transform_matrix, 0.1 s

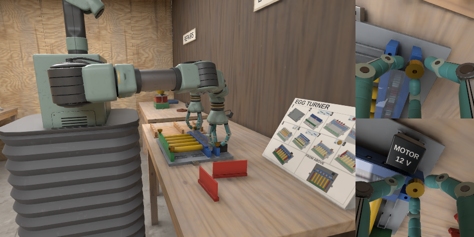R 554 79 70, 0 -1 -100, -10 -99 1, 34, tips 0 -25 147, 21 13 146, -21 12 146. L 552 388 70, -1 0 -100, 68 73 0, 34, tips 0 25 147, 22 -12 147, -22 -12 146. Base. Camera 170 -808 387, 22 95 -21, 97 -23 -2
right matrix: 0.995 -0.102 0.001 0.554 -0.102 -0.995 -0.007 0.079 0.002 0.007 -1.000 0.070; gripper: 0.034; thumb: 0.000 -0.025 0.147; index: 0.021 0.013 0.146; middle: -0.021 0.012 0.146
left matrix: -0.735 0.679 -0.006 0.552 0.679 0.735 -0.001 0.388 0.003 -0.005 -1.000 0.070; gripper: 0.034; thumb: 0.000 0.025 0.147; index: 0.022 -0.012 0.147; middle: -0.022 -0.012 0.146
base: 0.000 0.000 0.000

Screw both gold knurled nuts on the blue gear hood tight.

right matrix: 0.833 0.554 0.004 0.555 0.554 -0.833 -0.006 0.079 0.000 0.007 -1.000 0.070; index: 0.022 0.013 0.146; middle: -0.022 0.012 0.146
left matrix: -0.996 0.091 -0.005 0.551 0.091 0.996 -0.005 0.389 0.004 -0.006 -1.000 0.070; gripper: 0.033; thumb: 0.000 0.024 0.147; index: 0.021 -0.013 0.147
